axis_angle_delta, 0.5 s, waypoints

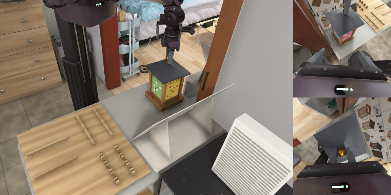R 504 8 259, 0 0 -100, 65 -76 0, 27. L 410 201 267, 29 -58 -76, -90 -44 0, 110. Base. Camera 826 -838 814, -34 66 -67, 87 49 4

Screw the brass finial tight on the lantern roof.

right position: 0.0 0.0 -0.1; rotation: -0.01 0.02 1.00 9.6; gripper: 3.8
left position: 0.0 0.0 0.0
base: 0.0 0.0 0.0
